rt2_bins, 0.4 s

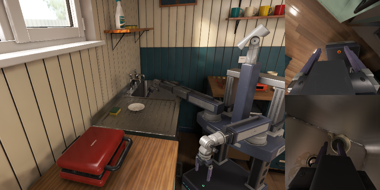R 175 -1032 740, 45 -24 -86, -47 -88 0, 32. L 465 118 708, 0 0 -100, 0 -100 0, 80. Camera 1139 614 1564, -45 -81 -38, -87 49 -4

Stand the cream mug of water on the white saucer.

0 133 127 112 149 169 138 153 128 128 128 128 128 128 0
